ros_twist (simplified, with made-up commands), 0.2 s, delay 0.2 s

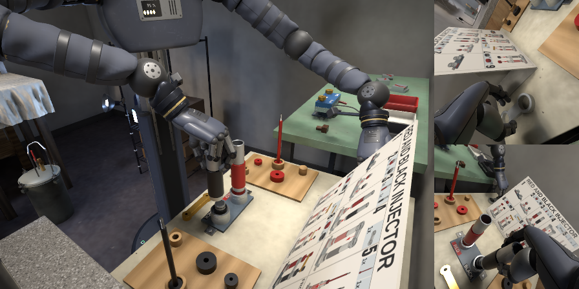R 463 -45 176, 4 1 -100, 64 76 4, 25, tips 15 27 124, 24 68 125, 6 68 125, -10 43 56, -22 42 51. L 606 339 59, 26 16 -95, -45 89 2, 38, tips 15 -22 124, 23 -75 125, 6 -76 125, -10 -40 65, -21 -39 58. Base. Camera 883 -253 475, -78 41 -47, 49 87 -6

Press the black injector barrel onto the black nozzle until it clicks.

right_twist: {linear: {x: -0.001, y: 0.001, z: -0.053}, angular: {x: 0.03, y: 0.00, z: 0.00}}
right_gripper: {position: 0.011}
right_thumb: {thumb_x: 0.000, thumb_y: 0.000, thumb_z: 0.000}
right_index: {index_x: 0.000, index_y: 0.000, index_z: 0.000}
right_middle: {middle_x: 0.000, middle_y: 0.000, middle_z: 0.000}
right_ring: {ring_x: 0.000, ring_y: 0.000, ring_z: 0.000}
right_little: {little_x: 0.000, little_y: 0.000, little_z: 0.000}
left_twist: {linear: {x: 0.007, y: -0.002, z: -0.094}, angular: {x: 0.00, y: 0.00, z: 0.00}}
left_gripper: {position: 0.040}
left_thumb: {thumb_x: 0.000, thumb_y: 0.005, thumb_z: 0.000}
left_index: {index_x: 0.001, index_y: 0.009, index_z: 0.004}
left_middle: {middle_x: -0.005, middle_y: 0.006, middle_z: 0.005}
left_ring: {ring_x: 0.000, ring_y: 0.000, ring_z: 0.000}
left_little: {little_x: 0.000, little_y: 0.000, little_z: 0.000}
cmd_vel: {linear: {x: 0.000, y: 0.000}, angular: {z: 0.00}}
